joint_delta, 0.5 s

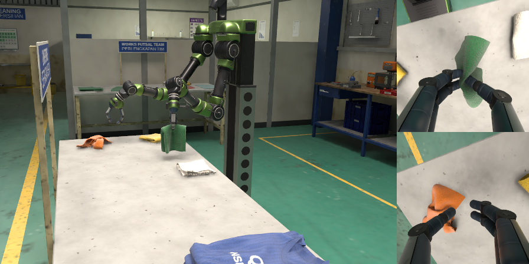R joints -19 34 71 -23 -62 -147, 733 -40 936, 14 0 -99, -97 17 -14, 26, tips 0 -22 145, 12 21 147, -12 21 147. L joints 19 9 120 -28 -105 -137, 466 394 980, 0 -10 -99, 26 96 -10, 2, tips 0 12 144, 12 -8 146, -12 -7 146. Torso joints 646. Base. Camera 999 2356 1441, -32 -92 -23, -95 32 1

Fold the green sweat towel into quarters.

R500500500500500500499t500499500i500500500m500500500 L500499500500501499498t500477488i500518491m500518491 B500500500
